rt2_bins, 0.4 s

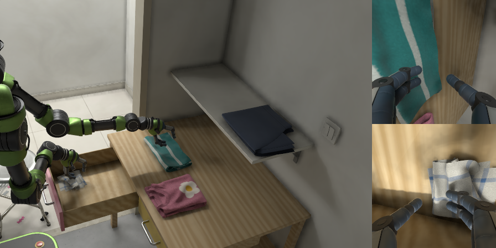R 396 182 661, 33 1 -94, -94 -4 -33, 42, tips 0 -30 145, 12 29 147, -12 29 147. L 845 69 839, 62 -12 -77, 75 -20 63, 44, tips 0 31 145, 12 -30 147, -12 -30 147. Base. Camera 53 -1356 2104, 43 69 -58, 88 -46 10

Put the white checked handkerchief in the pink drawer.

0 130 131 115 128 147 121 170 128 128 128 128 128 128 128 128 128 128 128 128 128 128 128 166 128 128 128 128 128 128 128 128 128 128 128 128
